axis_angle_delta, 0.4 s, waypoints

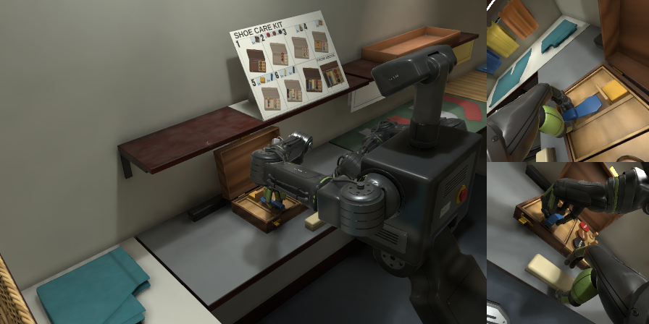R 350 -80 60, 0 -7 -100, 100 -7 0, 54, tips 15 13 124, 24 81 126, 7 81 125, -10 41 66, -21 39 60. L 482 15 65, 1 0 -100, -6 -100 0, 19, tips 14 -30 125, 24 -64 125, 6 -64 126, -10 -43 56, -22 -42 51. Base. Camera -369 923 913, 65 -59 -48, -70 -72 -6

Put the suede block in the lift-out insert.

right position: 0.0 0.0 0.0; rotation: -0.33 -0.80 -0.49 0.1; gripper: 5.4; thumb: 0.0 0.0 0.0; index: 0.0 0.0 0.0; middle: 0.0 0.0 0.0; ring: 0.0 0.0 0.0; little: 0.0 0.0 0.0
left position: 0.6 0.1 -0.4; rotation: 0.09 0.09 0.99 0.5; gripper: 0.4; thumb: 0.1 -1.4 -0.4; index: -0.1 0.6 -0.2; middle: 0.0 0.8 -0.3; ring: 0.0 0.0 0.0; little: 0.0 0.0 0.0
base: 0.0 0.0 0.0
